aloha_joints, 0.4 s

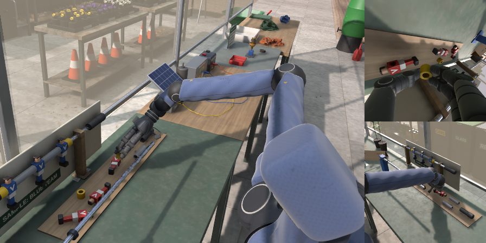R joints 42 113 -63 101 -26 44 24, 546 -769 932, 54 51 -67, -4 82 58, 19, tips 0 -22 176, 15 20 178, -15 19 178. Torso joints 562. Base. Camera 308 392 1739, 0 -88 -48, -99 -6 10
[0.737, 1.980, -1.095, 1.760, -0.462, 0.768, 0.426, 0.13, 0.000, -0.022, 0.176, 0.015, 0.020, 0.178, -0.015, 0.019, 0.178, 0.562, 0.000, 0.000, 0.000]

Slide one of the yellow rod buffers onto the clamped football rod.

[0.899, 1.995, -1.265, 1.708, -0.386, 0.923, 0.677, 0.03, 0.000, -0.007, 0.170, 0.015, 0.007, 0.173, -0.015, 0.008, 0.174, 0.562, 0.000, 0.000, 0.000]
